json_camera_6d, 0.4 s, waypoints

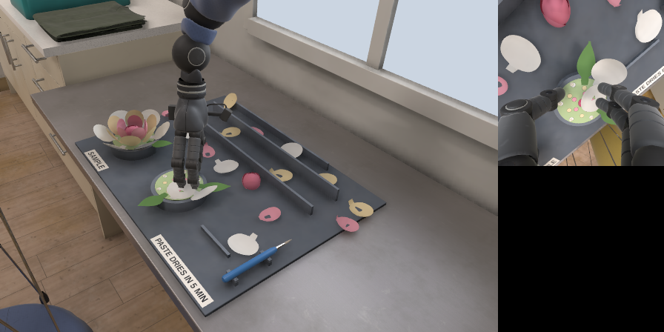R -129 13 930, -5 91 42, -10 41 -91, 56, tips 0 -40 177, 15 39 178, -15 39 178. Base. Camera 634, 3 -80 -60
{"arm": {"position": [-0.129, 0.013, 0.930], "rotation": [0.993, 0.090, -0.073, -0.104, 0.412, -0.905], "gripper": 0.056, "thumb": [0.000, -0.040, 0.177], "index": [0.015, 0.039, 0.178], "middle": [-0.015, 0.039, 0.178]}, "base": [0.000, 0.000, 0.000]}

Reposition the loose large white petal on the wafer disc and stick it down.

{"arm": {"position": [-0.131, 0.009, 0.920], "rotation": [0.993, 0.089, -0.074, -0.105, 0.420, -0.901], "gripper": 0.056, "thumb": [0.000, -0.039, 0.177], "index": [0.015, 0.039, 0.178], "middle": [-0.015, 0.039, 0.178]}, "base": [0.000, 0.000, -0.001]}
